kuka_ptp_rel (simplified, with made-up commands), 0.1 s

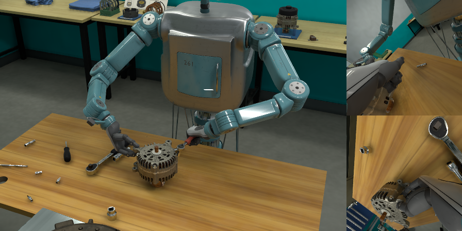R joints 52 34 -51 74 -79 61 -68, 563 -91 129, 13 99 0, -1 0 -100, 9, tips 17 37 123, 21 65 126, 4 56 123. L joints 64 40 -74 92 106 -58 -66, 436 87 85, -4 -17 -98, 18 97 -17, 0, tips 54 -100 78, 23 -43 58, 5 -41 56. Torso joints 289. Base. Camera 1671 512 958, -81 -33 -48, -38 93 -1

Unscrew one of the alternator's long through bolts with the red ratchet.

R: PTP_REL {A1 0.00, A2 -0.01, A3 0.01, A4 -0.05, A5 0.03, A6 0.02, A7 -0.05}
R: GRIP(0.4)
R: SET_thumb({thumb_x -1.5, thumb_y 0.1, thumb_z 0.9})
L: PTP_REL {A1 0.10, A2 -0.44, A3 0.11, A4 -0.64, A5 0.38, A6 -0.86, A7 -1.18}
